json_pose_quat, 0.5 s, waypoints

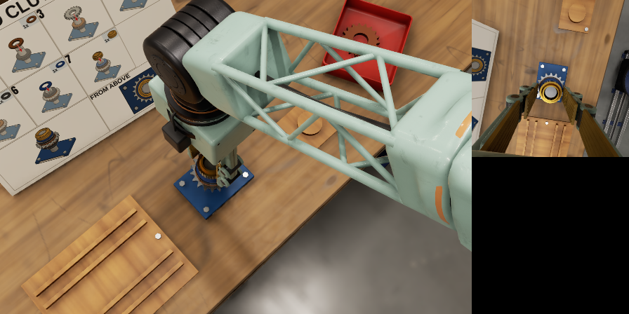R 991 59 118, 0 0 -100, -100 -3 0, 57. Camera 753 228 930, 25 -24 -94, -68 -74 1
{"arm": {"position": [0.991, 0.059, 0.118], "rotation": [0.000, -0.718, 0.696, 0.002], "gripper": 0.057}}

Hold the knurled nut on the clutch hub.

{"arm": {"rotation": [-0.001, -0.934, 0.356, 0.002]}}
